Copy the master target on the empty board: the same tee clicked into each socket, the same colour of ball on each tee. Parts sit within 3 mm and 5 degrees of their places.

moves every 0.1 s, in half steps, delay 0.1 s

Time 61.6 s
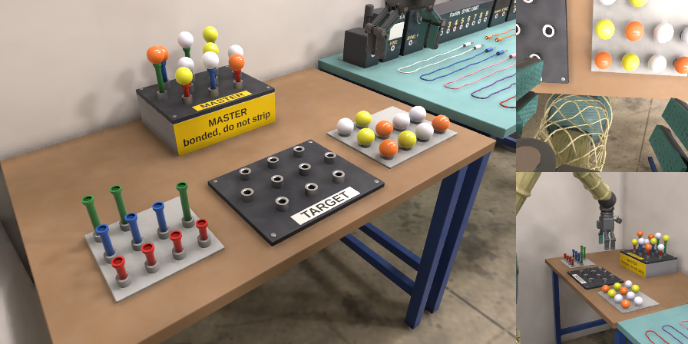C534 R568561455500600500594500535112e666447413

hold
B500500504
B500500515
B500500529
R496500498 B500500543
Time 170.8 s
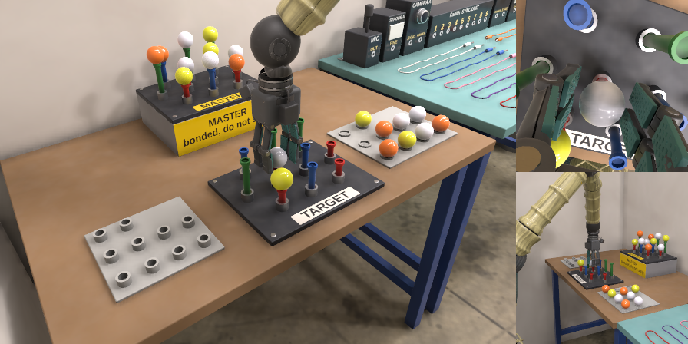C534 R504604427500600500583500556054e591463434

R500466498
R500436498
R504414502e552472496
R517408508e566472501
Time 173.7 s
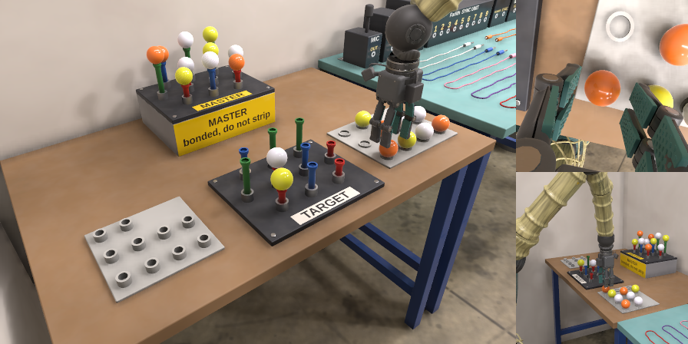C534 R570609454500600500583500556054e648460447

R500536500e471514513
R500522500e483508508
hold
R500500498
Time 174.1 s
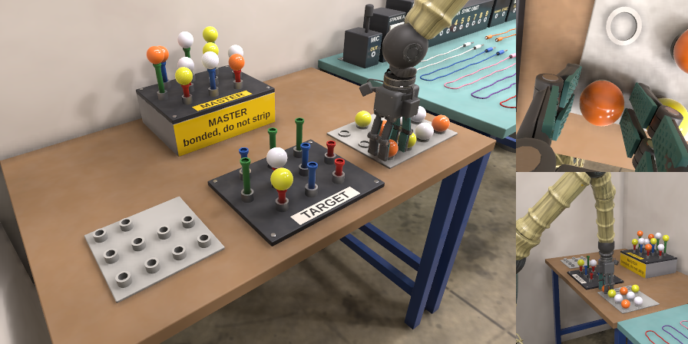C534 R570617454500600500583500556054e642463450

hold
R500500500500500500478
hold
hold
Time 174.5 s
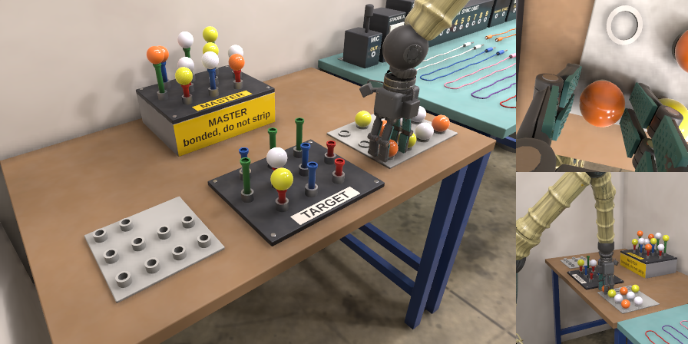C534 R570617454500600500583500556052e642463450

hold
hold
hold
R496486496
R489472491
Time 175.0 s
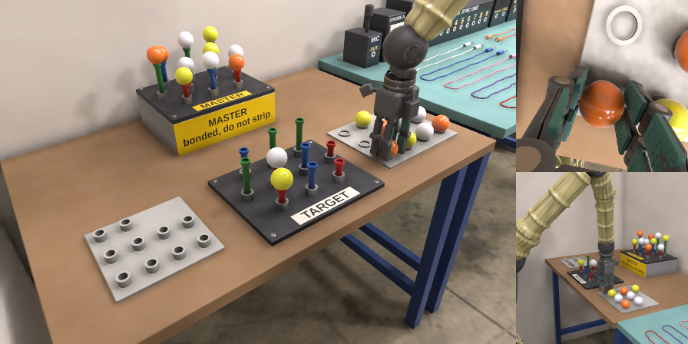C534 R570617454500600500583500556040e642463450

R469460475
R449456459e479482478
R432454449e465482478
R428456446e459482476
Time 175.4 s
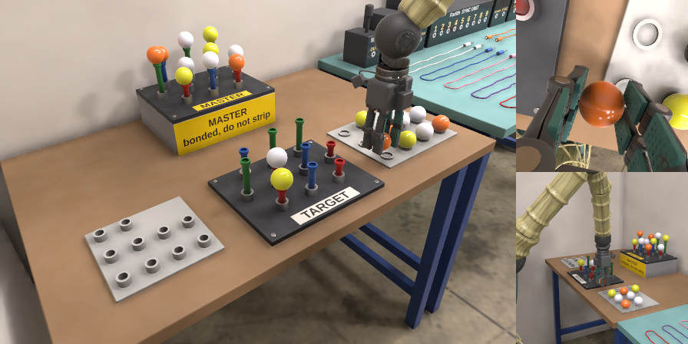C534 R562609448500600500583500556040e640459446

R427460444e455484477
R429468443e451488479
R432478447e448492482
R439488454e448496484
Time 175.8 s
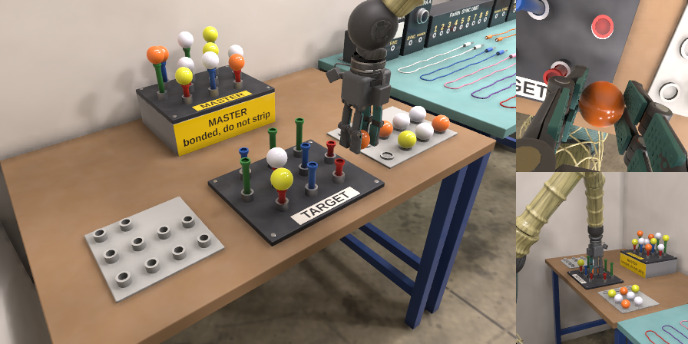C534 R546601436501600500583499556040e629455440

R454504465e453502489
R469518477e457508495
R485520488e470508499
R493516495e484506502
